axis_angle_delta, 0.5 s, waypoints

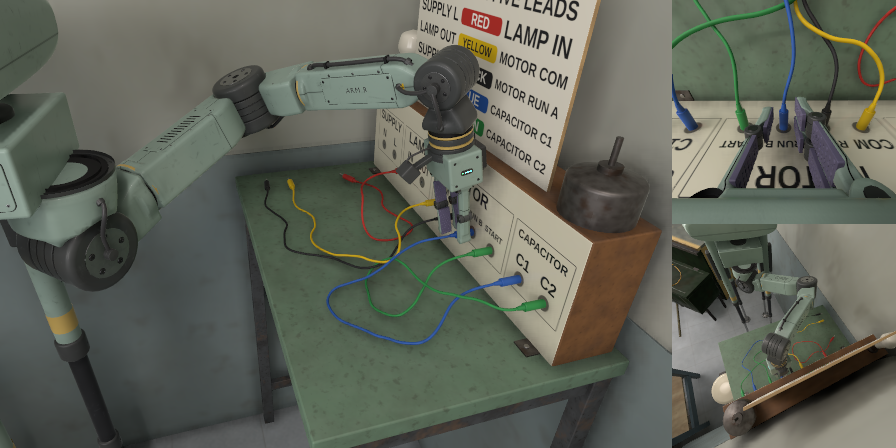R 780 27 91, 22 2 -98, -11 99 0, 27. Base. Camera 465 -607 504, 15 84 -52, 98 -17 1

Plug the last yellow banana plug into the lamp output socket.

position: -3.9 3.9 3.1; rotation: -0.01 0.03 1.00 9.4
base: 0.0 0.0 0.0
